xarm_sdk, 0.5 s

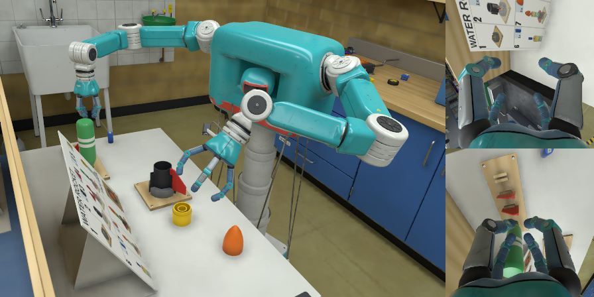R 478 -425 956, 0 1 -100, -29 96 1, 24, tips 0 -18 123, 18 0 123, 0 19 123, -19 0 123. L 584 228 1049, 62 -16 -77, -70 -55 -45, 82, tips 0 48 123, 47 0 123, 0 -48 123, -47 0 123. Base. Camera 1068 689 1512, -67 -56 -48, -67 74 9
right.set_servo_cartesian([478.3, -424.9, 956.3, 179.2, 0.1, -162.9])
right.set_gripper_position(161)
right.move_thumb(0.0, -18.4, 122.9)
right.move_index(18.5, 0.0, 122.8)
right.move_middle(0.0, 18.8, 122.9)
right.move_ring(-18.8, 0.0, 122.8)
left.set_servo_cartesian([584.3, 228.2, 1048.7, -149.8, -26.9, -66.6])
left.set_gripper_position(551)
left.move_thumb(0.0, 47.6, 123.1)
left.move_index(47.2, 0.0, 122.9)
left.move_middle(0.0, -47.5, 122.8)
left.move_ring(-47.2, 0.0, 123.0)
base.move(0.0, 0.0, 0.0)

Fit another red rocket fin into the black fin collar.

right.set_servo_cartesian([496.5, -466.1, 892.0, 180.4, 0.4, -151.3])
right.move_thumb(0.0, -18.3, 122.8)
right.move_index(18.6, 0.0, 122.7)
right.move_middle(0.0, 19.2, 123.0)
right.move_ring(-18.8, 0.0, 122.7)
left.set_servo_cartesian([584.4, 228.3, 1048.6, -149.9, -26.8, -66.6])
left.set_gripper_position(553)
left.move_thumb(0.0, 47.5, 123.1)
left.move_index(47.8, 0.0, 122.9)
left.move_middle(0.0, -47.9, 122.8)
left.move_ring(-47.5, 0.0, 123.0)
